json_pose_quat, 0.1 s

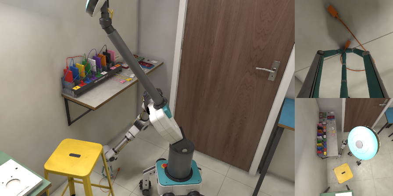R 514 -318 21, 0 0 -100, 2 100 0, 3, tips 0 -7 200, 7 6 201, -7 5 200. Base. Camera 390 1198 1737, -10 -85 -52, -99 10 4
{"arm": {"position": [0.514, -0.318, 0.021], "rotation": [0.001, 0.012, 1.000, 0.001], "gripper": 0.003, "thumb": [0.000, -0.007, 0.200], "index": [0.007, 0.006, 0.201], "middle": [-0.007, 0.005, 0.200]}, "base": [0.000, 0.000, 0.000]}

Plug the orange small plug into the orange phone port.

{"arm": {"position": [0.508, -0.315, 0.042], "rotation": [0.000, 0.012, 1.000, 0.001], "gripper": 0.000, "thumb": [0.000, 0.001, 0.198], "index": [-0.001, 0.000, 0.198], "middle": [0.000, 0.000, 0.197]}}
